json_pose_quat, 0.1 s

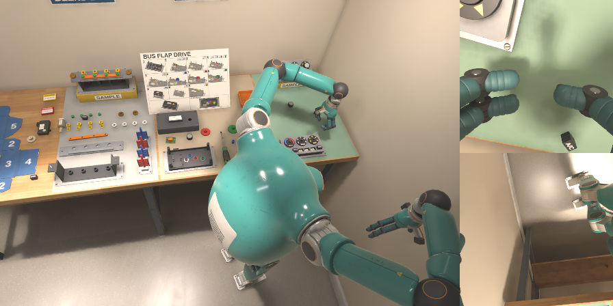R 290 -301 246, 0 0 -100, -93 36 0, 126, tips 0 -75 146, 12 74 147, -12 74 147. L 484 281 69, 0 2 -100, 2 100 2, 27, tips 0 23 130, 12 -21 131, -12 -22 130. Base. Camera -433 -336 1217, 30 46 -83, 89 -44 8
{"right": {"position": [0.290, -0.301, 0.246], "rotation": [0.001, 0.565, -0.825, 0.001], "gripper": 0.126, "thumb": [0.000, -0.075, 0.146], "index": [0.012, 0.074, 0.147], "middle": [-0.012, 0.074, 0.147]}, "left": {"position": [0.484, 0.281, 0.069], "rotation": [0.002, -0.011, -1.000, -0.009], "gripper": 0.027, "thumb": [0.000, 0.023, 0.130], "index": [0.012, -0.021, 0.131], "middle": [-0.012, -0.022, 0.130]}, "base": [0.000, 0.000, 0.000]}

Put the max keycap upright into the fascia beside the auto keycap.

{"right": {"position": [0.290, -0.301, 0.245], "rotation": [0.002, 0.565, -0.825, 0.000]}, "left": {"position": [0.514, 0.326, 0.058], "rotation": [0.004, 0.034, -0.999, -0.015], "thumb": [0.000, 0.023, 0.129], "index": [0.012, -0.022, 0.131], "middle": [-0.012, -0.021, 0.130]}}
